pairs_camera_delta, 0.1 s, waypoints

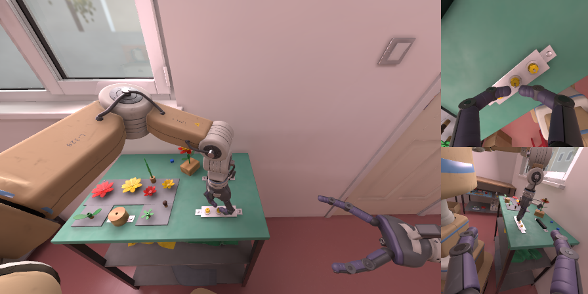R 261 193 346, -94 1 35, 23 -73 65, 126, tips 0 -74 146, 0 74 147. L -9 225 537, -1 80 60, 79 37 -49, 11, tips 0 15 130, 0 -13 131. Base. Camera 530, 0 -80 -60

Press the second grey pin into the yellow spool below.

R: position x=+0 y=+0 z=+0 rotation rx=+0.0 ry=+0.1 rz=-0.1 | L: position x=+1 y=-1 z=-1 grip=+3 thumb thumb_x=+0 thumb_y=+0 thumb_z=+0 index index_x=+0 index_y=-3 index_z=+0 | base forward=+0 left=+1 turn_left=-0.1
